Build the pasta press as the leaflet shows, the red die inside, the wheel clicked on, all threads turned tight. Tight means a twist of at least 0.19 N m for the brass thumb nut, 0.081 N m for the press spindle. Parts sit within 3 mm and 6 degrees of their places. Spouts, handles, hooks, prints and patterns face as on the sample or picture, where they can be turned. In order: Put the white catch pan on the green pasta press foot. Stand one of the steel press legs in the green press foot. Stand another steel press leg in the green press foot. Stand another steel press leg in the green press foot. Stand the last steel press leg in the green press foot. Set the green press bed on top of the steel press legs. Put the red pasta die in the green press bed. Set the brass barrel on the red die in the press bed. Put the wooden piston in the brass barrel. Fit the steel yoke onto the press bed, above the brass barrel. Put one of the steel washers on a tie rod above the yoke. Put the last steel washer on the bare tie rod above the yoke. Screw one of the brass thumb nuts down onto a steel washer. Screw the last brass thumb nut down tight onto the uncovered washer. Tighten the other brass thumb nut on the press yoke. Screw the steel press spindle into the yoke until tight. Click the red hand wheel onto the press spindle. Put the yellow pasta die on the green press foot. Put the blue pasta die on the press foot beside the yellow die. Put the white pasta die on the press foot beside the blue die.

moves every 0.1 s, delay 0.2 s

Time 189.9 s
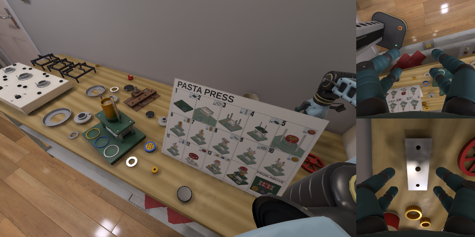C546 R637629363500600500480500402063t518460631i519540631m481540631r481460631e612557293 L418563257500600500426500568049t519533631i519467631m481467631r481533631e380540199 E471546

L500506498
hold
hold
R499499498
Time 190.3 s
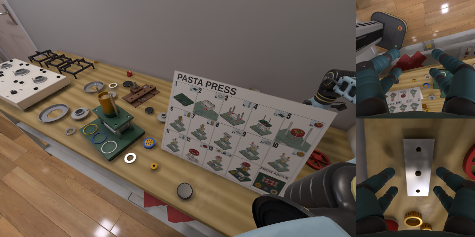C546 R637628363500600500480500402063t518460631i519540631m481540631r481460631e612557293 L419561257500600500427500568049t519533631i519467631m481467631r481533631e380539200 E471546

hold
hold
R499502496
R499507494500501500500
R499516495
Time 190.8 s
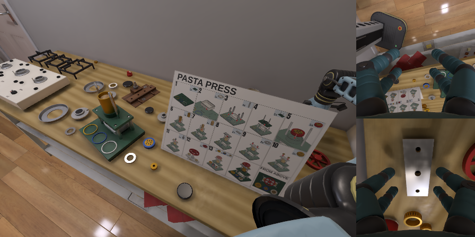C546 R637628363500600500480500402063t518460631i519540631m481540631r481460631e612557292 L419561257500600500426500568049t519533631i519467631m481467631r481533631e380539200 E471546

R500523496
R500522498
R500515499
R500507499
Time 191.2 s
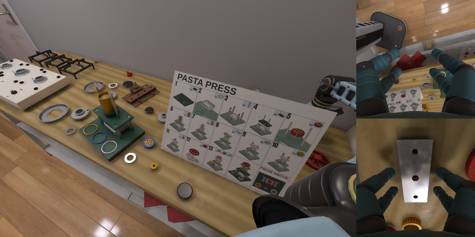C546 R637635362500600500479500402063t518460631i519540631m481540631r481460631e612557293 L419561257500600500426500568049t519533631i519467631m481467631r481533631e380539200 E471546

hold
hold
Rt500505500i500495500m500495500r500505500
hold
Rt500505500i500495500m500495500r500505500
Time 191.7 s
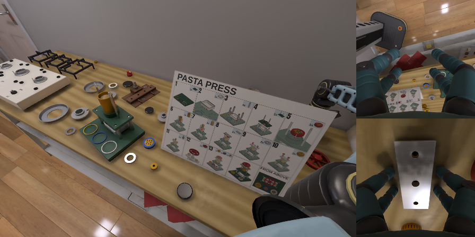C546 R637636362500600500479500402063t518460631i519540631m481540631r481460631e611557294 L419561257500600500426500568049t519533631i519467631m481467631r481533631e380539200 E471546

Rt500505500i500495500m500495500r500505500
Rt500505500i500495500m500495500r500505500
Rt500508498i500487498m500487498r500513498
Rt500518495i500473492m500473492r500527492
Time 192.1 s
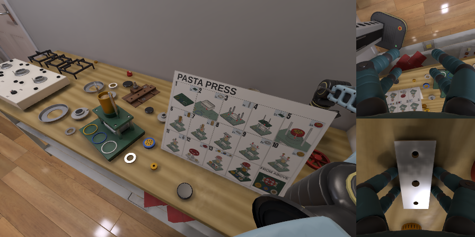C546 R637637362500600500479500402051t518467631i519534631m481534631r481466631e611557294 L419561257500600500427500568049t519533631i519467631m481467631r481533631e380539200 E471546

Rt500523493i500466488m500465488r500534488
Rt500519495i500470491m500470491r500529491
Rt500516497i500475493m500474493r500525493
Rt500513497i500478494m500478494r500521494
Rt500512497i500481495m500481495r500519495
Rt500511498i500482496m500482496r500517496
Ri500483496m500483496
Rt500510498
Rr500517496
R499498498
R498498498
hold
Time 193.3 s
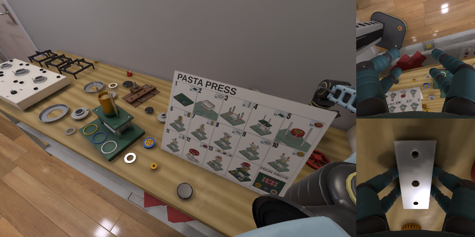C546 R637637362500600500479500402046t518468630i519531631m481531631r481468631e611557294 L418561257500600500426500568049t519533631i519467631m481467631r481533631e380539200 E471546

hold
hold
R499490497
R498480495
